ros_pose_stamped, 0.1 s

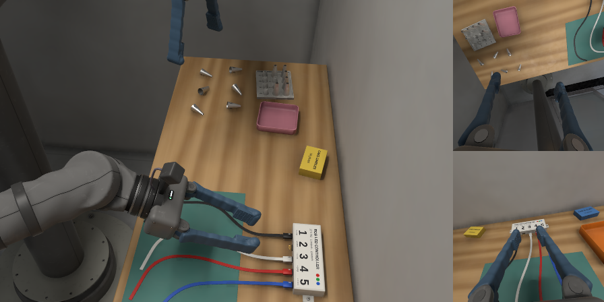R 609 -353 86, 93 -2 -37, -3 -100 0, 37. L 491 -16 223, 0 0 -100, -45 -89 0, 124. Camera 595 -772 683, -4 71 -71, 100 6 1
right_pose: {position: {x: 0.6091, y: -0.3527, z: 0.0857}, orientation: {x: 0.829, y: -0.011, z: 0.560, w: 0.007}}
right_gripper: {position: 0.0369}
left_pose: {position: {x: 0.4915, y: -0.0158, z: 0.2234}, orientation: {x: 0.973, y: -0.229, z: 0.000, w: 0.001}}
left_gripper: {position: 0.1240}

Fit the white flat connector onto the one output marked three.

right_pose: {position: {x: 0.5978, y: -0.3513, z: 0.0988}, orientation: {x: 0.829, y: -0.010, z: 0.559, w: 0.006}}
right_gripper: {position: 0.0503}
left_pose: {position: {x: 0.4914, y: -0.0158, z: 0.2233}, orientation: {x: 0.973, y: -0.229, z: 0.000, w: 0.000}}
